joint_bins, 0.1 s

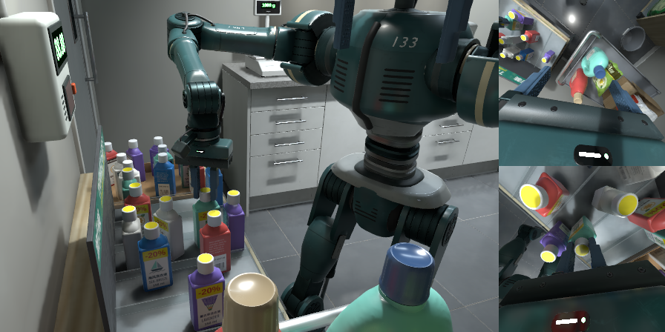R joints 99 43 -112 111 -89 73 28, 422 -175 132, 1 0 -100, 61 -79 1, 26. L joints 149 31 -125 82 -43 99 -141, 438 199 479, 0 0 -100, 0 100 0, 110. Torso joints 468. Base. Camera 834 409 529, -61 -67 -42, -74 67 1

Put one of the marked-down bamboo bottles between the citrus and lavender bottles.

128 128 128 128 128 129 128 39 128 128 128 128 128 128 128 255 128 128 128 128
